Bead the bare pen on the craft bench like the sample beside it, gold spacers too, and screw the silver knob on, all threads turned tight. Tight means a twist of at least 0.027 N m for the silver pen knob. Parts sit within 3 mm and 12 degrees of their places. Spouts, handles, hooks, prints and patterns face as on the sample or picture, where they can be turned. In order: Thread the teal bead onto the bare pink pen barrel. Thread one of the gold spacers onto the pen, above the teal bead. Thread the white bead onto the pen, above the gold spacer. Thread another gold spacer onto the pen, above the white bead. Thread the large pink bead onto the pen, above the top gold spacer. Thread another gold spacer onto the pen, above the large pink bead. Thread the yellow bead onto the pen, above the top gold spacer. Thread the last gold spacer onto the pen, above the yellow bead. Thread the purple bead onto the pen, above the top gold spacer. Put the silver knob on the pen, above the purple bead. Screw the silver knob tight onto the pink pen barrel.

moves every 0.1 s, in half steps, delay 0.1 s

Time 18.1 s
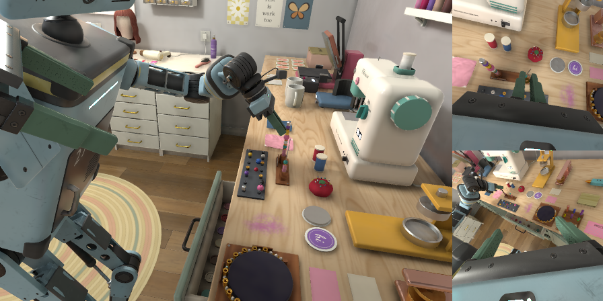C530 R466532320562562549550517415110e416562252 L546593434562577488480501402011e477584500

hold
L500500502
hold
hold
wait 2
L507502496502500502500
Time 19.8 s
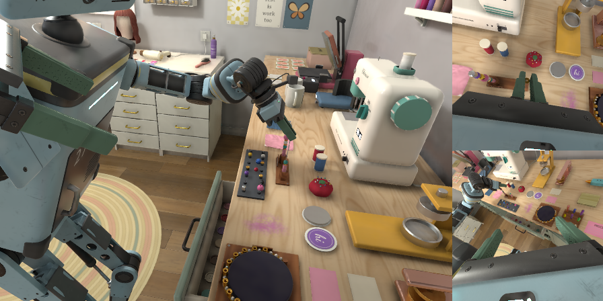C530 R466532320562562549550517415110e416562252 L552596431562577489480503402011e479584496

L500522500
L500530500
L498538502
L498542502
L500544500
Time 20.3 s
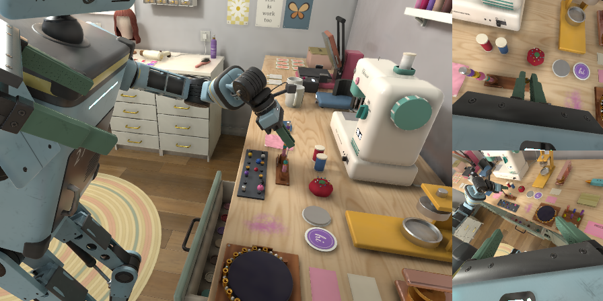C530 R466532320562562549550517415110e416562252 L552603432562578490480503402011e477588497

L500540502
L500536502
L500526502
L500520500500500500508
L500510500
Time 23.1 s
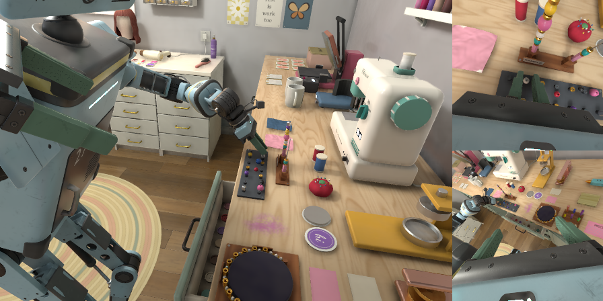C530 R466532320562562549550517415110e416562252 L538626461565575489483501401019e450593523

L502518500
L500514502
L500508500
hold
hold
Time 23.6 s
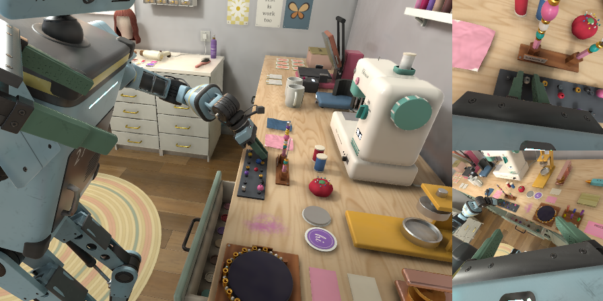C530 R466532320562562549550517415110e416562252 L539630461565575489483501401019e450595522

L500500500500500500491
hold
hold
L500500500500500500496
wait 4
L500484500
L502468498
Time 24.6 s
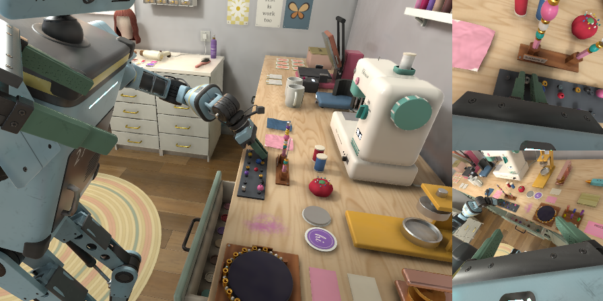C530 R466532320562562549550517415110e416562252 L539630461565575489483501401013e450595522

L503450483500502500500
L505438466502504500500
L510428449502506500500
L514422438500508500500
L513418434500508500500e561474459
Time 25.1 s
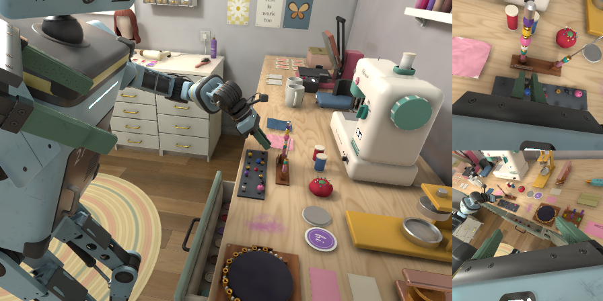C530 R466532320562562549550517415110e416562252 L540615454565575488480501402013e457592519

L513418432500508500500
L514426436500508500500
L517436443500508500500
L523460461500506500500
L526484476
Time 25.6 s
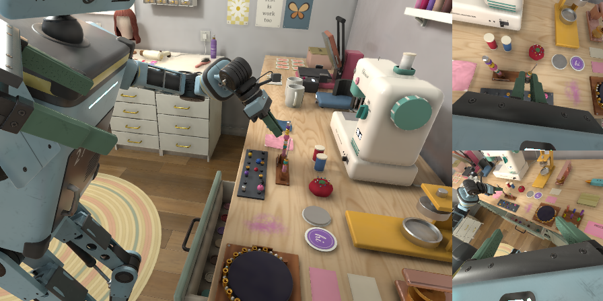C530 R466532320562562549550517415110e416562252 L544595436564575483473501404013e473585506

L518498490
hold
hold
hold
hold
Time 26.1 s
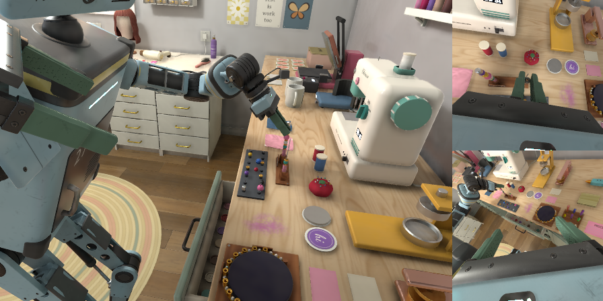C530 R466532320562562549550517415110e416562252 L548593433564575482472501404013e476584502

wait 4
L500500502
hold
hold
hold
L507502496
L515502493502502500500
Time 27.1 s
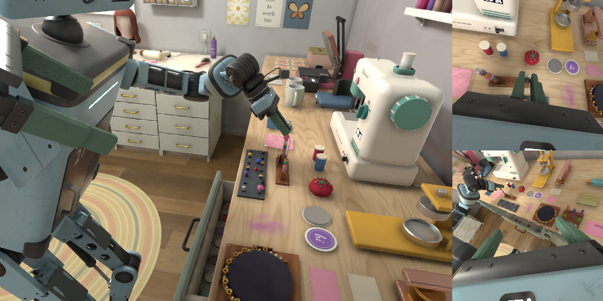C530 R466532320562562549550517415110e416562252 L548593434564575482472501404013e476584502

L516504491
L517504492502500500500
L511504496
L505506497
L502508498
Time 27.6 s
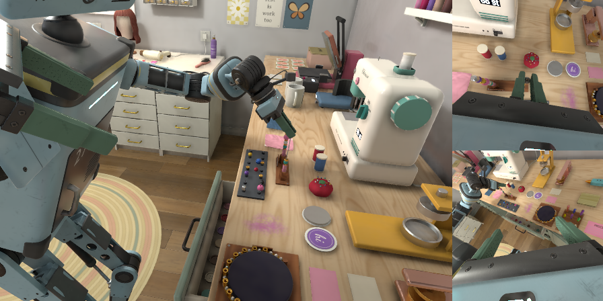C530 R466532320562562549550517415110e416562252 L552594432564575483471503404013e477583500

L500508500
L500508500
L498510500
L498516500
L500522502
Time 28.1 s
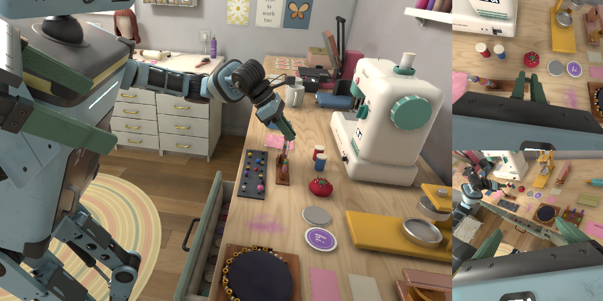C530 R466532320562562549550517415110e416562252 L552596432564575483471503404013e477585500

L500528502
L500534502
L500540500
L500542500
L500538502
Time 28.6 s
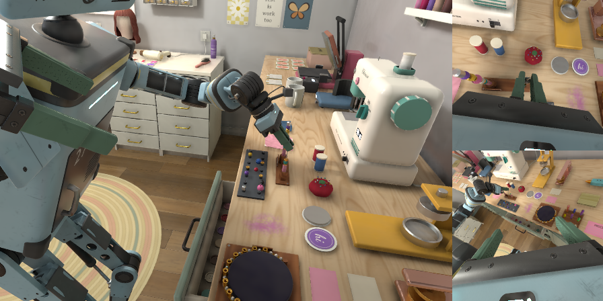C530 R466532320562562549550517415110e416562252 L552606432564575483471503404013e475589500

L500534502
L500524500
L500516500500500500510
L500508500500500500508
hold
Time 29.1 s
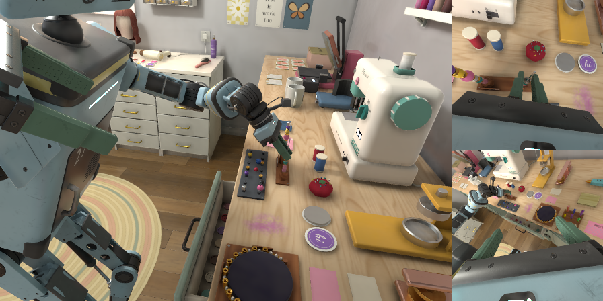C530 R466532320562562549550517415110e416562252 L552613432564575483471503404022e472592501

hold
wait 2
L487498505
L471498508
L453508510500504500500
L444522507498506500500
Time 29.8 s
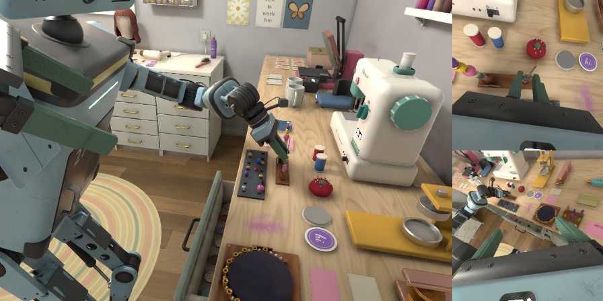C530 R466532320562562549550517415110e416562252 L549613433564575483471503404021e471593503

L443540499496510501500
L447550492496514501500
L460544492498512500500e470512522
L474530495498508500500e481504516
L487516497e491502508
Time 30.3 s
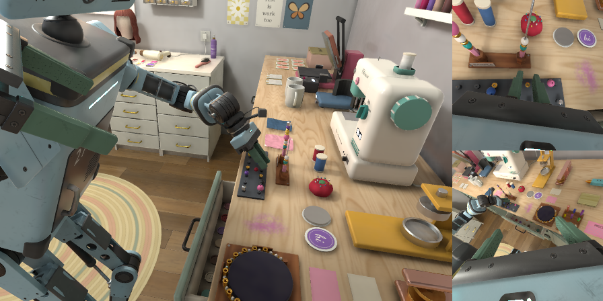C530 R466532320562562549550517415110e416562252 L535622433562575475462501407021e462598510

L496506499500502500500e498502502
L500500500
hold
hold
hold
L504508497500500502500
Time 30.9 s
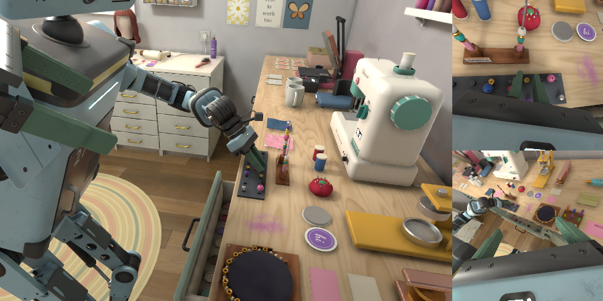C530 R466532320562562549550517415110e416562252 L533624433561575474460500408021e460598512

L505518495
L503520495
L502518498502500500500
L502516500
L500512500
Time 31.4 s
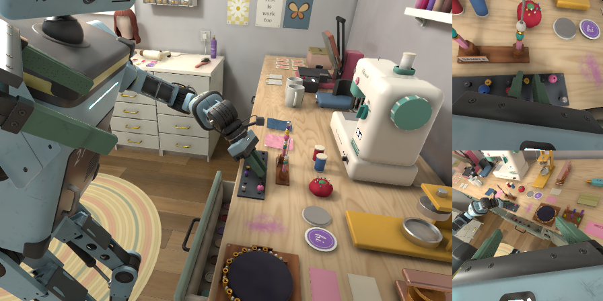C530 R466532320562562549550517415110e416562252 L534628432561575474460501408021e460599510

L500506500
hold
hold
L500500500500500500489
hold
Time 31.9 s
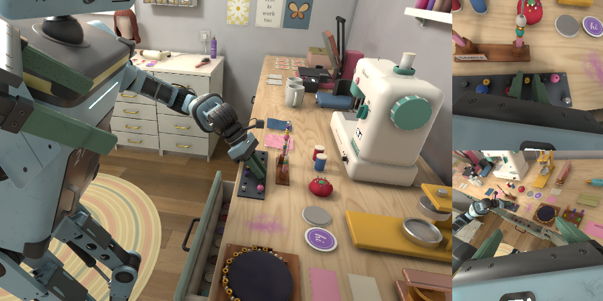C530 R466532320562562549550517415110e416562252 L534630432561575475460501408021e460600510

hold
L500500502500500500497
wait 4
L500486502
L502472502
L507454503500502500500
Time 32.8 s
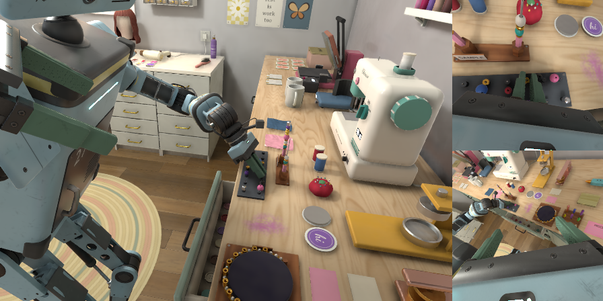C530 R466532320562562549550517415110e416562252 L534629432561575474460501408011e460600510

L511446504500506502500
L520430508500510500500
L529418512500514500500
L531412514500516500500
L531414512500518500500
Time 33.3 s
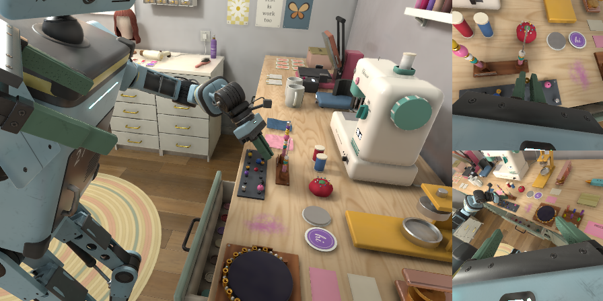C530 R466532320562562549550517415110e416562252 L539612434559575470454500411011e465592511

L533420510500518500500
L532432506500514500500
L530460496500510500500
L524488489500508500500
L514500491
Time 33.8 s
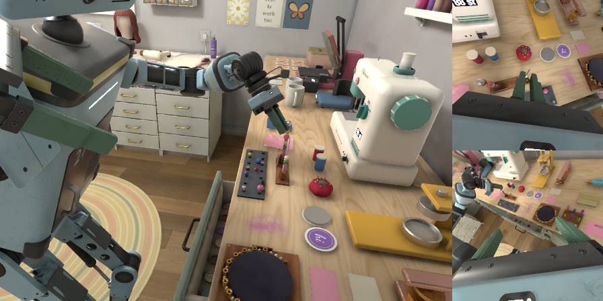C530 R466532320562562549550517415110e416562252 L547593435554575462442500419011e471581510

hold
hold
hold
hold
hold
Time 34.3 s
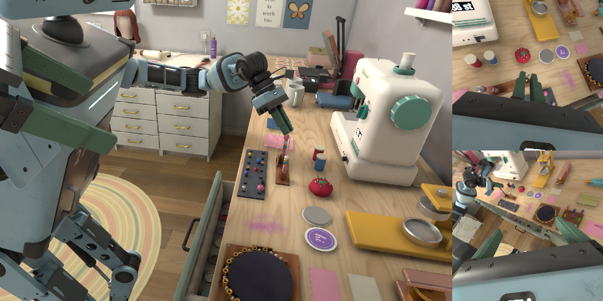C530 R466532320562562549550517415110e416562252 L549593434553575461440500420011e473581508

hold
L505500493502500500500
L510502488
L511504485504500499500
L510506488
L506506491
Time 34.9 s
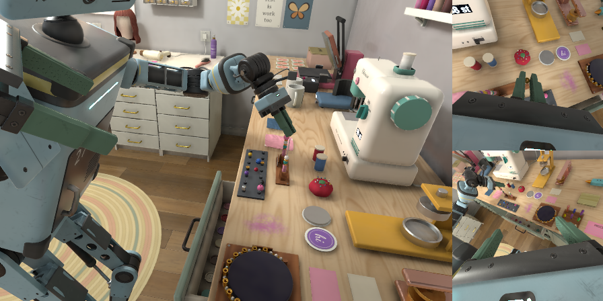C530 R466532320562562549550517415110e416562252 L551594432553576462440502420011e474581506

L503508495
L500508500
L500508500
L500508500
L500510500
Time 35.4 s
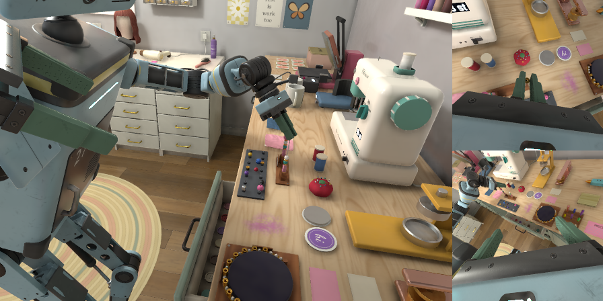C530 R466532320562562549550517415110e416562252 L552596431553576463440502420011e475582505

L500516502
L500522502
L500532500
L500540500
L500542502
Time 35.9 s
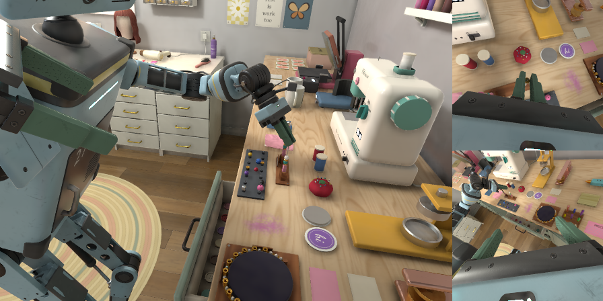C530 R466532320562562549550517415110e416562252 L552602431553576463440502420011e474584505

L500538502
L500528500
L500520500500500500508
hold
hold
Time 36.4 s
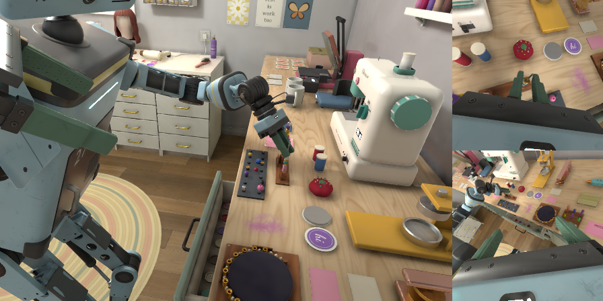C530 R466532320562562549550517415110e416562252 L552610431553576463440502420019e471589506

hold
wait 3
L486498511
L471498518500502500508e483492528
L461504510500510500500
L456512495500518500500
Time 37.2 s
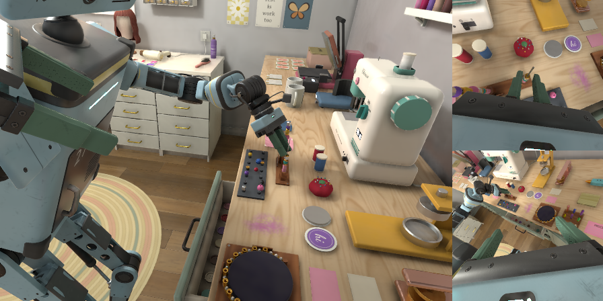C530 R466532320562562549550517415110e416562252 L549610433553576462440502420027e469588509

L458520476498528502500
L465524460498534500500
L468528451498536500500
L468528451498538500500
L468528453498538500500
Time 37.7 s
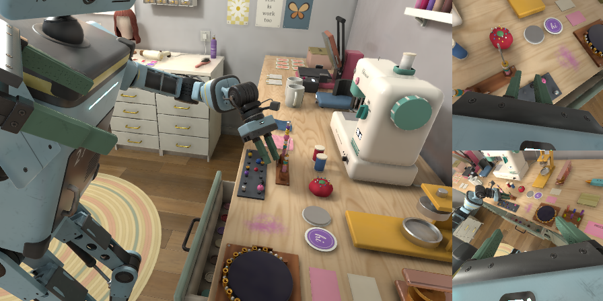C530 R466532320562562549550517415110e416562252 L538615426541576449421501438027e466590511

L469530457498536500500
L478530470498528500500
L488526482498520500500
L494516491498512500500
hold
